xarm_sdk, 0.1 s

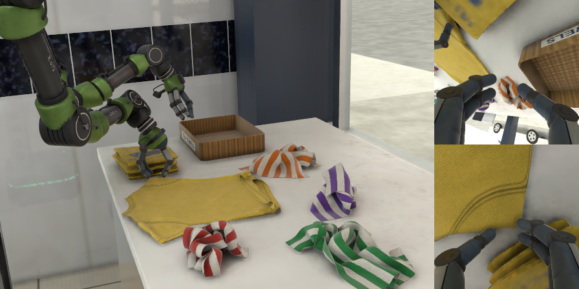R 417 157 34, 2 9 -100, -87 50 3, 30, tips 0 -24 145, 12 22 147, -12 23 147. L 570 309 172, 24 -49 -84, 65 73 -24, 30, tips 0 24 145, 12 -23 147, -12 -23 147. Base. Camera 135 -1486 644, 27 91 -30, 95 -30 -5
right.set_servo_cartesian([417.5, 156.7, 33.7, 178.3, 4.8, -120.0])
right.set_gripper_position(200)
right.move_thumb(0.0, -24.0, 145.2)
right.move_index(11.5, 22.5, 146.8)
right.move_middle(-11.5, 23.0, 146.9)
left.set_servo_cartesian([570.4, 308.7, 171.6, -164.3, 29.4, 146.3])
left.set_gripper_position(199)
left.move_thumb(0.0, 23.9, 145.4)
left.move_index(11.5, -22.9, 146.7)
left.move_middle(-11.5, -22.6, 146.6)
base.move(0.0, 0.0, 0.0)

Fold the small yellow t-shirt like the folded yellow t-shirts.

right.set_servo_cartesian([417.2, 155.9, 31.8, 178.4, 4.4, -120.1])
right.set_gripper_position(199)
right.move_thumb(0.0, -24.1, 145.2)
right.move_index(11.5, 22.7, 146.0)
right.move_middle(-11.5, 23.1, 146.8)
left.set_servo_cartesian([569.9, 308.1, 171.9, -164.3, 29.4, 146.2])
left.set_gripper_position(202)
left.move_thumb(0.0, 23.8, 145.6)
left.move_index(11.5, -23.2, 146.8)
left.move_middle(-11.5, -23.0, 146.7)
